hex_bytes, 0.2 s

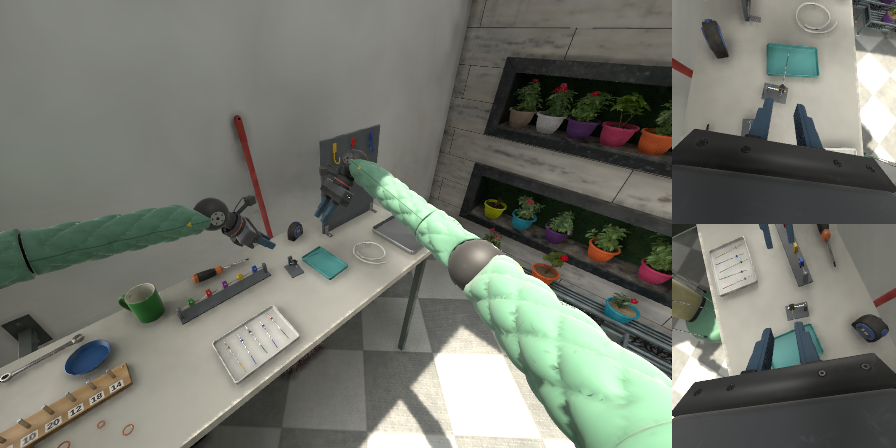R -49 523 789, -53 76 -36, -57 -1 82, 30. L -214 561 698, 55 75 37, 57 -1 -82, 30. Camera 739, 0 57 82, 100 0 0

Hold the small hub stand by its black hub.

done
